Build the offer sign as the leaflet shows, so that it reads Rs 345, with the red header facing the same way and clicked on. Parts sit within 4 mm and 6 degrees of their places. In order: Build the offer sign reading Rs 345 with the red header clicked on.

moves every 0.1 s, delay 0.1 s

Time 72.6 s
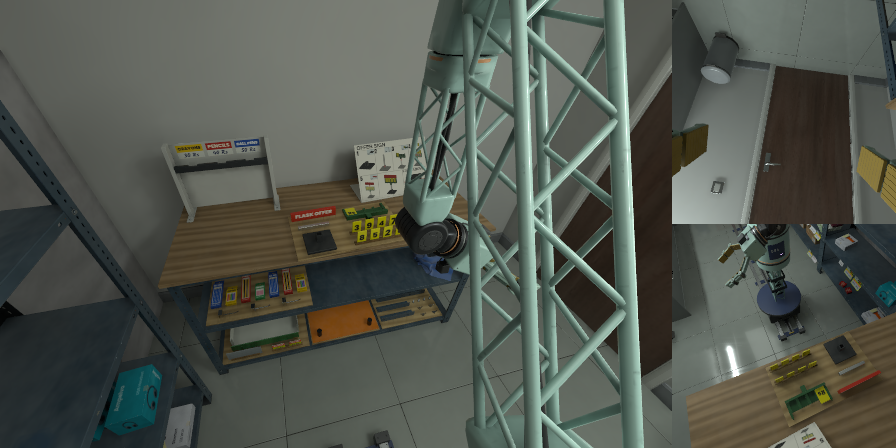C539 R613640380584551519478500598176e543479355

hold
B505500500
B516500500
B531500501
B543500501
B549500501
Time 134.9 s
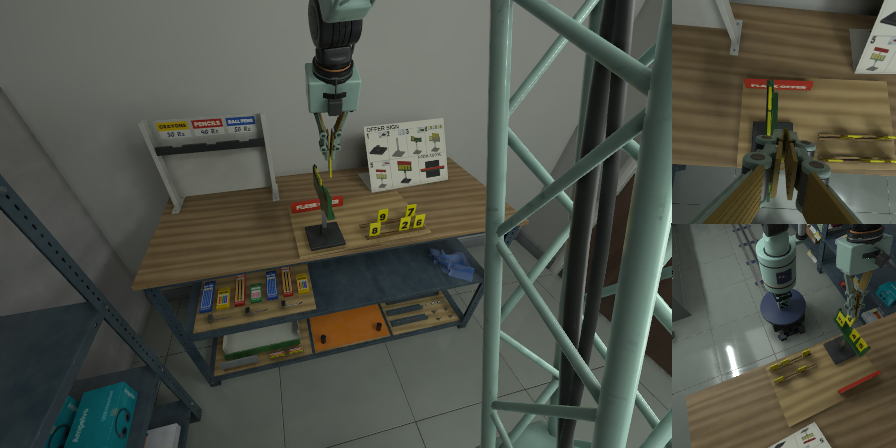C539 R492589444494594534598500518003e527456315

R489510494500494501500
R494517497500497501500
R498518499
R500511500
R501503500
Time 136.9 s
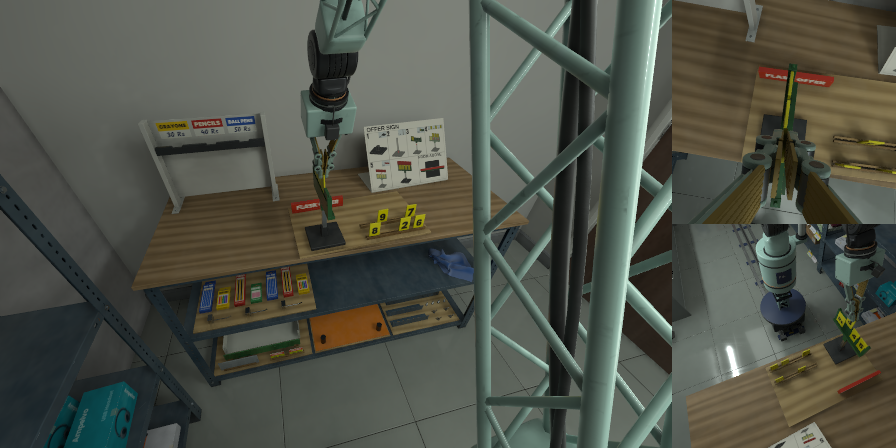C539 R488603441490594533596500526003e525458319

R500522501
R500518500
R500515500
R500511500
R500505500
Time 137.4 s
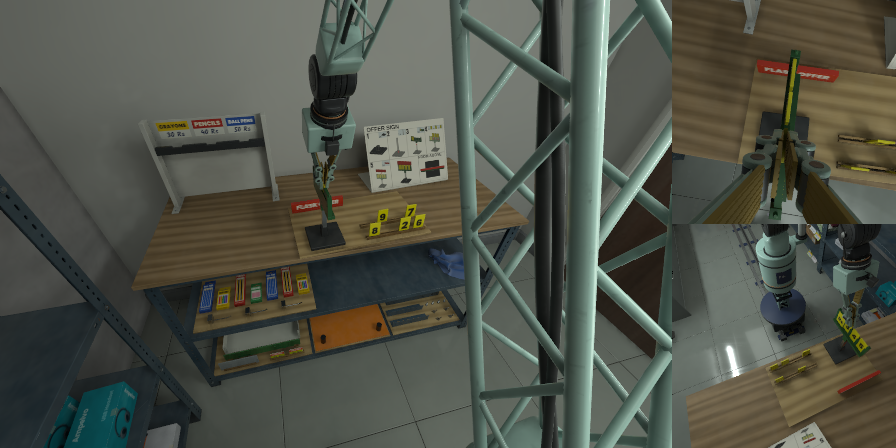C539 R488614441490594533596500526003e524461324

R500501500
hold
hold
hold
R500501500500500501518
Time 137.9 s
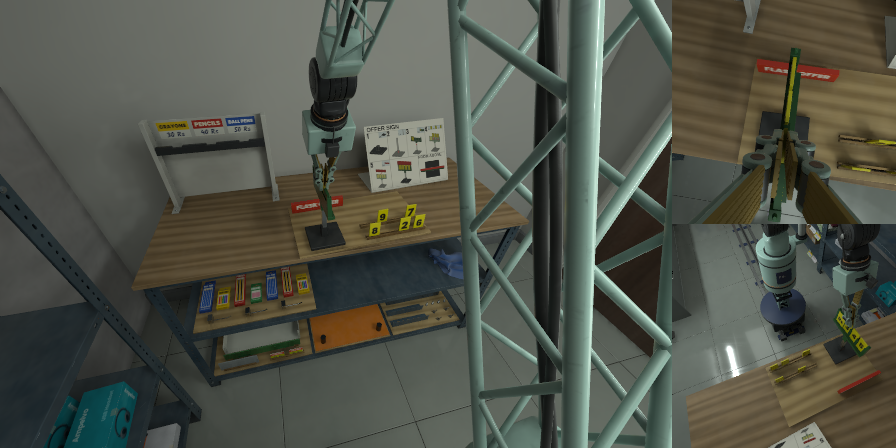C539 R488614441490594534596500526003e524461325

hold
hold
hold
R500497500
R500488500
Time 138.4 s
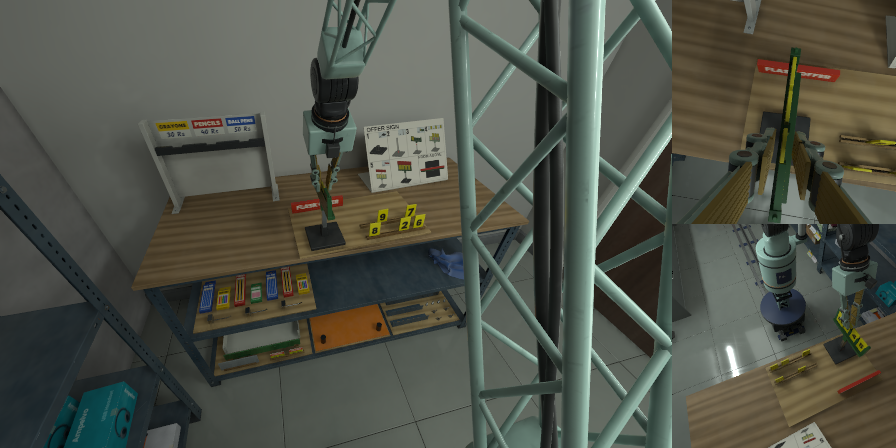C539 R488614441490594534596501526024e524461325

R500478502
R498476510500503499500
R495480520500507499500
R493486528500512499500
R494491533500517500516
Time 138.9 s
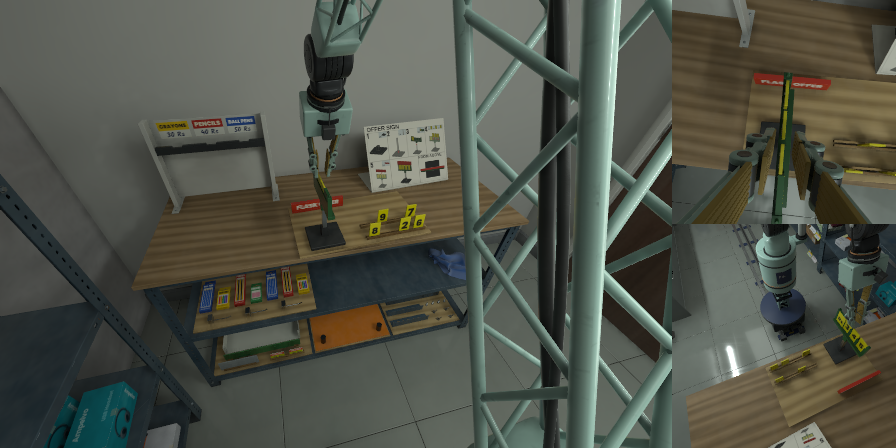C539 R486604447493594534598501519024e524460323

R492496536501518499500
R492499535502518499500
R492501535503519499500
R493503535503519499500
R492506535502518499500
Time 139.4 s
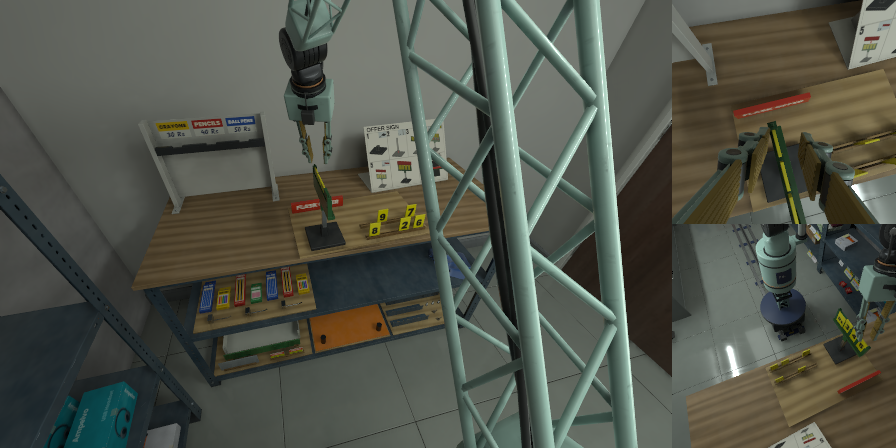C539 R482602466505594534599500484040e516469336

R492508535502518499500
R493512534503518499500
R494514532503518498500
R494518530503518498500
R494523528503518499500
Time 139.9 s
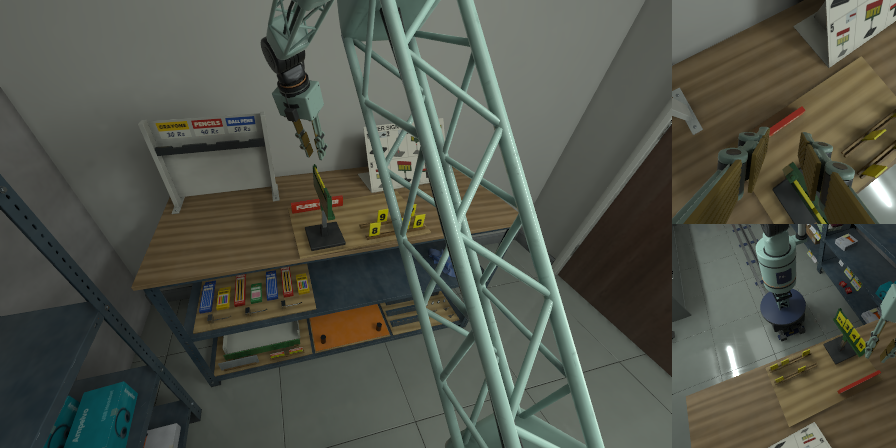C539 R479607484519593531587499451040e505485354

R495527523503518499500
R497530518503518499500
R497534513502517498500
R499536508502517498500
R500536504502518499500
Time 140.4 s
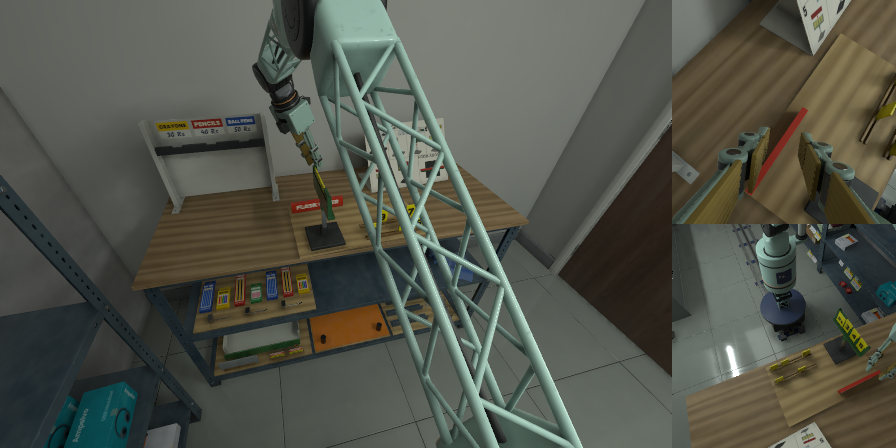C539 R477625495531592522562498422040e495508373

R501535502502518499500
R500536500502517499500
R499537499502517499500
R500538499501515499500
R500538499501512500500
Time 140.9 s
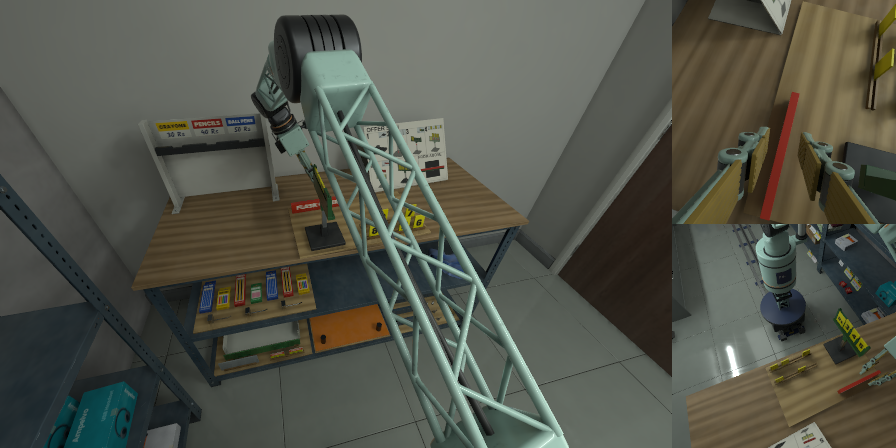C539 R477643495538592514535500406040e490522381

R501531499501507500500
R500522499
R499511500
hold
R500499500
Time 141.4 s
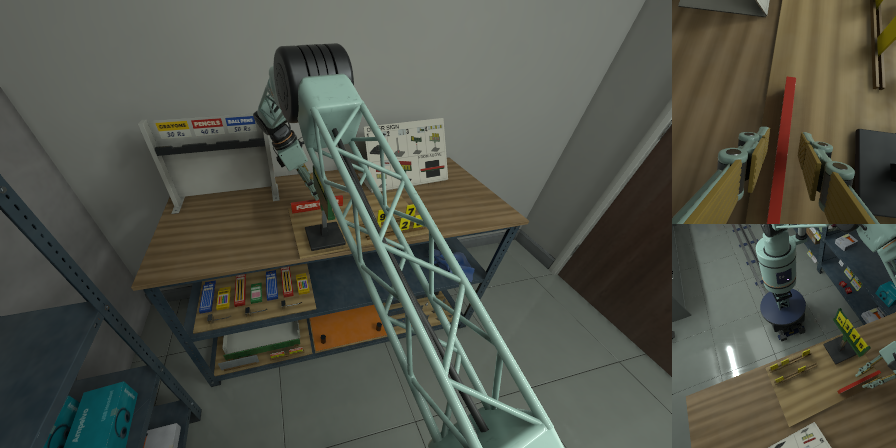C539 R477656495539591511526500404040e487532386

hold
R500502500
R500509500
R500516500
R501519500
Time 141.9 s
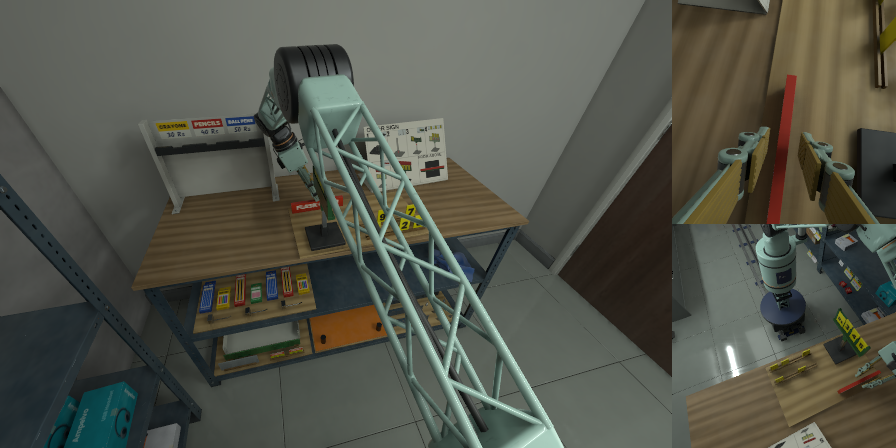C539 R477658495539591511527500404040e487532387

R500517500
R500515500
R500513500
R500507500
hold
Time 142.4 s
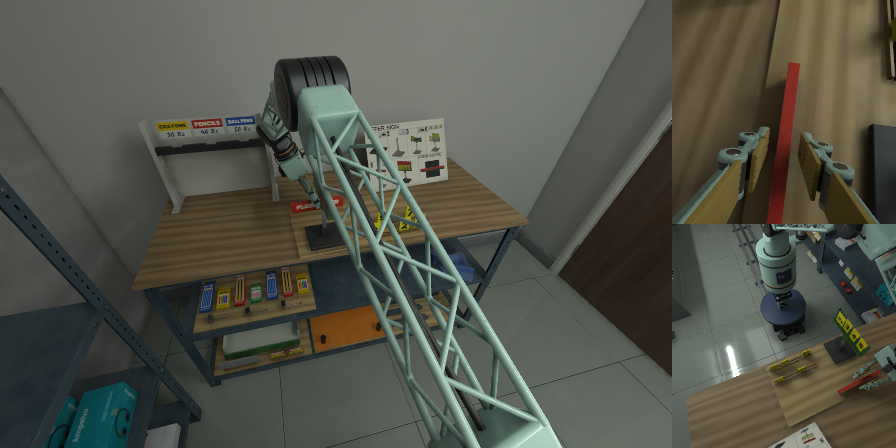C539 R477667495539591511527500404040e486537389

hold
R500500500500500500460
hold
hold
hold
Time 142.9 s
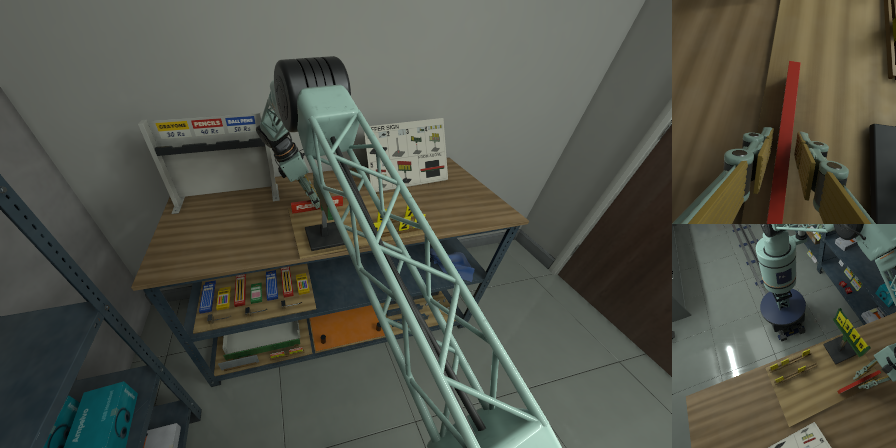C539 R477667495539591511527500404024e486537389

hold
hold
hold
hold
R500487500
R500473500500498500500
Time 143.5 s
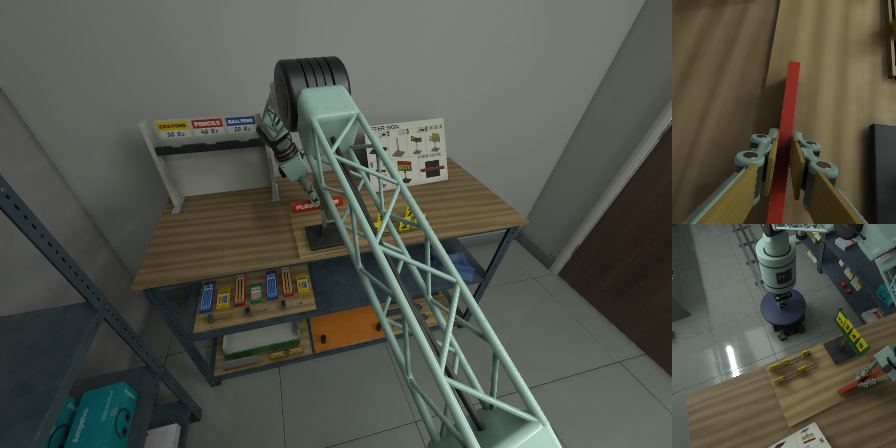C539 R477667495539591511527500404014e486537389

R500459500499494500500
R500455501499489500500
R500453501499485500500
R500456502500483500500
R500459502500483500500
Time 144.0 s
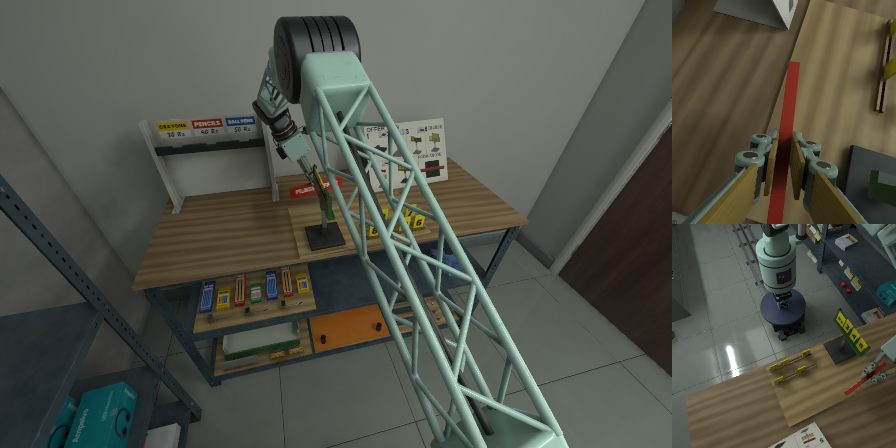C539 R477641495536591520548500413014e491518379

R501458501500483500500
R501457501500483500500
R502458500500483500500
R503458498499482500500
R504459496499482501500
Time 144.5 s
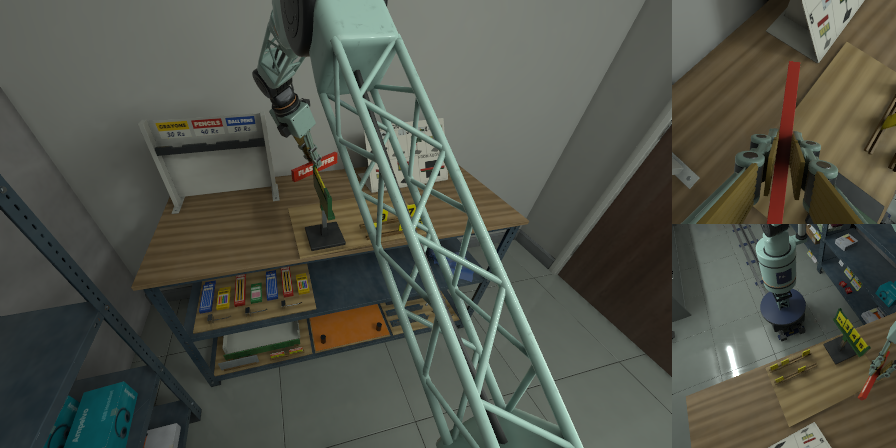C539 R477621496528591530573500431014e496503370

R505459493500483501500
R506460490500483501500
R507462484499482500500
R509465479499482500500
R511470474499483501500
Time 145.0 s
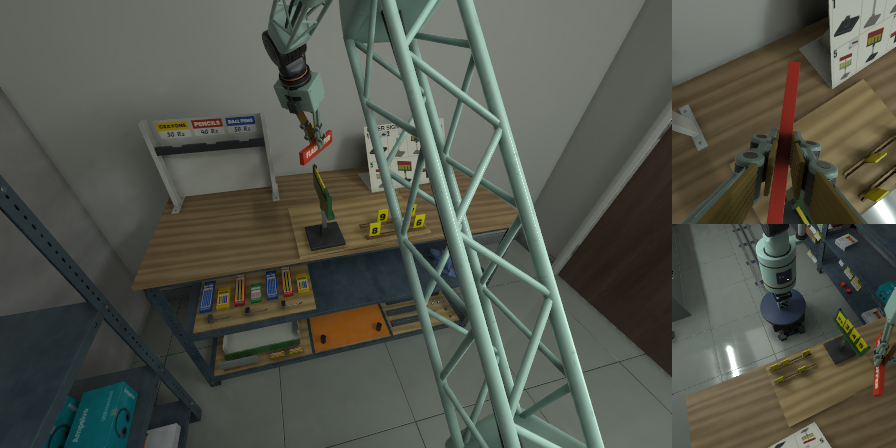C539 R481597488515591539593500464014e508481351

R512474470499483501500
R512479466498482500500
R513483463498482500500
R514489463498483500500
R513493462498483500500
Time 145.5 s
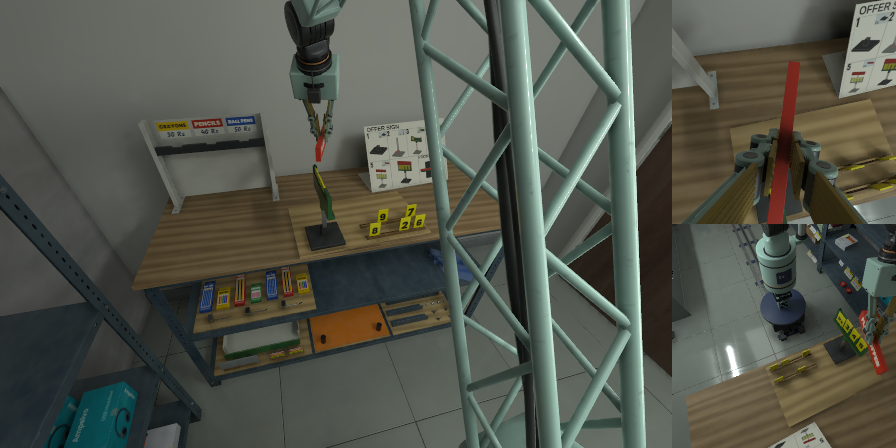C539 R487587471502590543600500495014e519467334

R512499461497482500500
R512504461497483500500
R511513466497487501500
R508520474498492500500
R505523486498496500500
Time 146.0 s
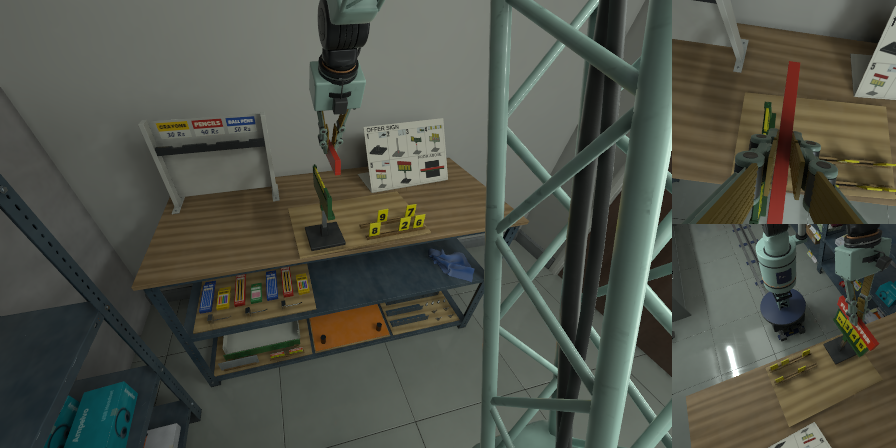C539 R494589452490590541597500524014e529457317

R501520495
R500512500
hold
R500499499
hold
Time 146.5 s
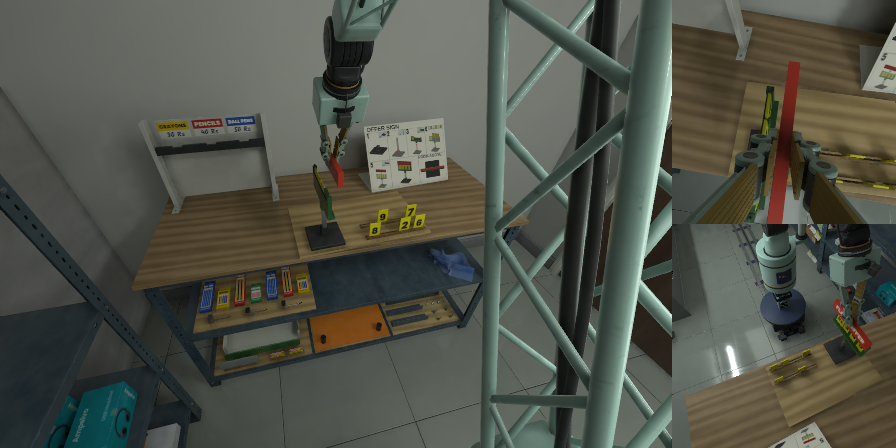C539 R494596449489591540597500526014e529458318

R500500500500499500500
hold
R496501499
R488503496
R483505495501501499500
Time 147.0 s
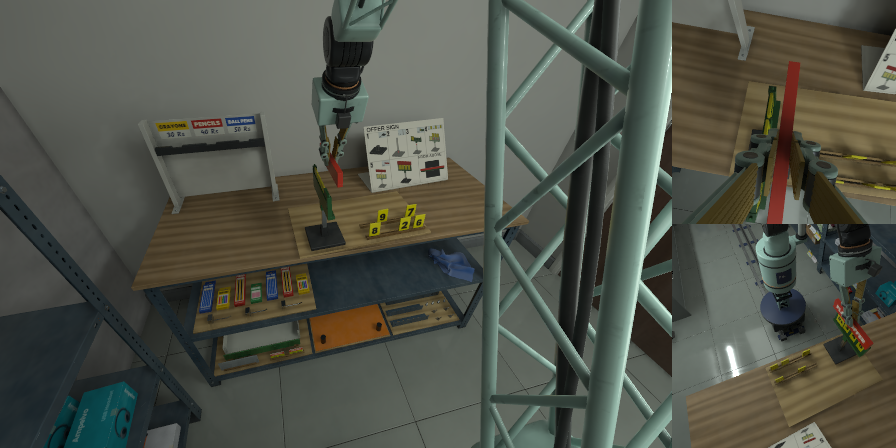C539 R493596449488591539596501527014e529458318

R482507495
R486510496
R493512498500499501500
R498511499
R501509500
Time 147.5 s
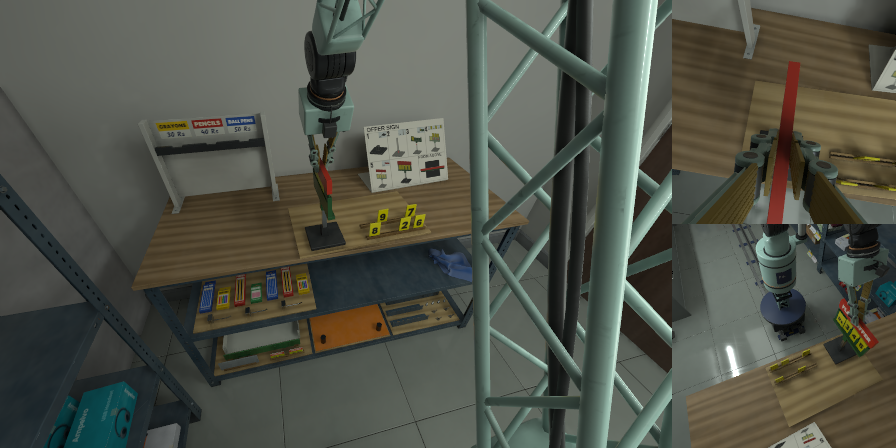C539 R486602447489591540596500527014e525459319

R501506500
R500505500
R500505500
R500505500
R500505500
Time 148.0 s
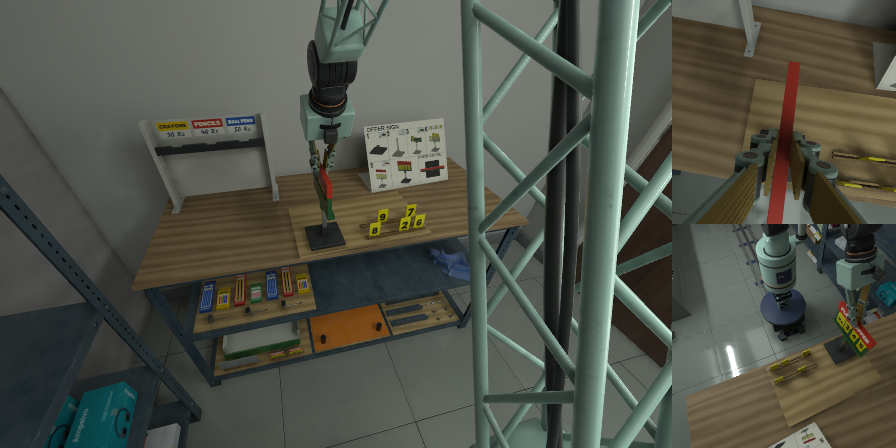C539 R486604447489591540596500527014e525459321

hold
R500504500
R500501500
R500498501
R500496502
R499495501499500500500
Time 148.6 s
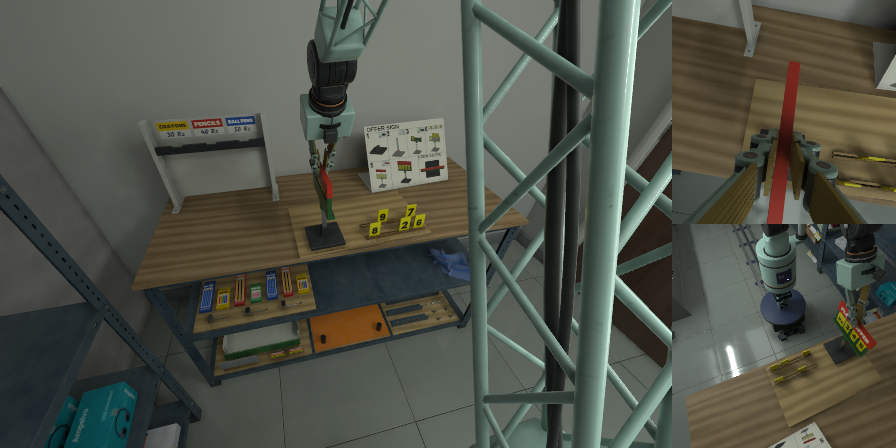C539 R486604447489591540596500527014e525459321

R499496500
hold
hold
R500502500
R500505500
